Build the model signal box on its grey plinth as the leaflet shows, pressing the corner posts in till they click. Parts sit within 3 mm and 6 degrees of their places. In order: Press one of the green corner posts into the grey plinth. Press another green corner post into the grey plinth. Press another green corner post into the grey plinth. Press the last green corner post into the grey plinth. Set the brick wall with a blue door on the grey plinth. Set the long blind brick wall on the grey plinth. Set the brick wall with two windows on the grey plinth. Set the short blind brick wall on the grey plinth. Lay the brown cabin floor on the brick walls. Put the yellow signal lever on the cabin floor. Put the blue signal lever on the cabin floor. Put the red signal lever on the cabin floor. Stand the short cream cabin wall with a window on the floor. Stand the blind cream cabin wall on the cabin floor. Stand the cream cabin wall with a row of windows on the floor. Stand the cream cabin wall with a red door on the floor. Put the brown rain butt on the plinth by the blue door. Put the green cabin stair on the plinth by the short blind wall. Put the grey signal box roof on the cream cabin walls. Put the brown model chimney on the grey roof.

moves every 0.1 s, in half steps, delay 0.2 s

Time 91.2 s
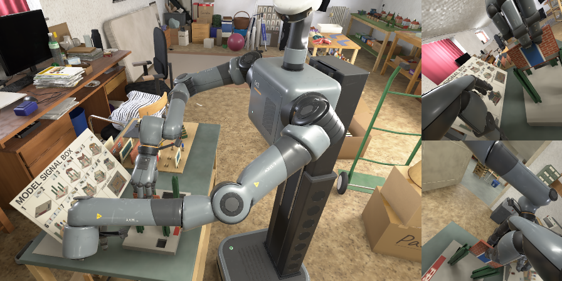C535 R452655392497600498483497402001t517538624i524555625m506556624r486543556e476606505 L417668372490596525535527410096t517513622i529394623m506393625r482393621e512614352

R500576500500500500500
R500576500
R500572500
R500566500
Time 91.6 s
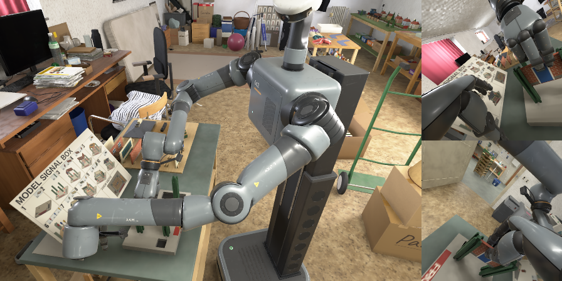C535 R452671392497600498483497401001t517538624i524555625m506556624r486543556e479613503 L417668372490596525535527410096t517513622i529394623m506393625r482393621e512614352

R500550500
R501532502
R500514500
R500504500
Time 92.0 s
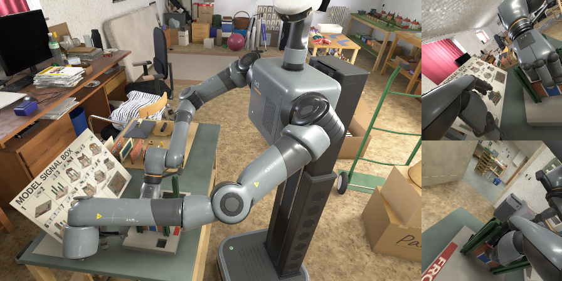C535 R452684392497600498483497401001t517538624i524555625m506556624r486543556e481618501 L417668372490596525535527410096t517513622i529394623m506393625r482393621e512614352

hold
hold
Rt502507498i500495498m500497499
Rt501503500i500498500m500499500
Rt500499500i500501500m500501500
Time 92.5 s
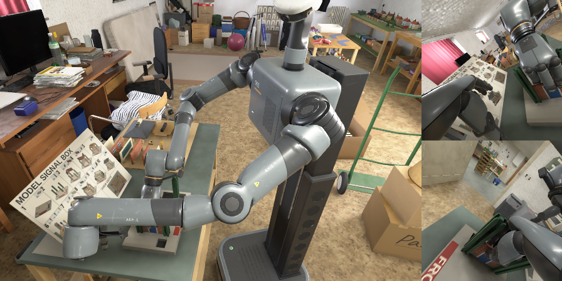C535 R452685392497600497483497401002t517538624i524555625m506556624r486543556e481618501 L417668372490596525535527410096t517513622i529394623m506393625r482393621e512614352

Rt500499500i500501500m500501500
Rt500498500i500502500m500502500
Rt500498500i500503500m500503500
Rt500495500i501507500m500506500r500499502
Rt500495499i501506499r500499505
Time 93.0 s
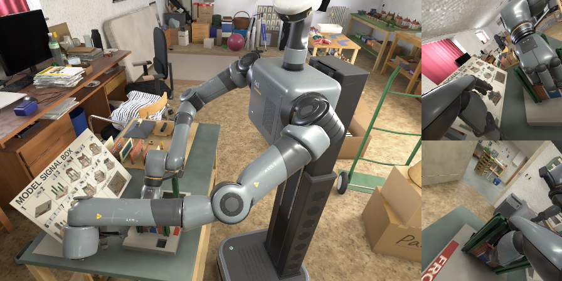C535 R452685392497600498483497402006t517535624i524557626m506558624r486543556e481618501 L417668372490596525535527410096t517513622i529394623m506393625r482393621e512614352

Rm500502500r500499505
Rr500499505
Rr500499505
Rr500499504
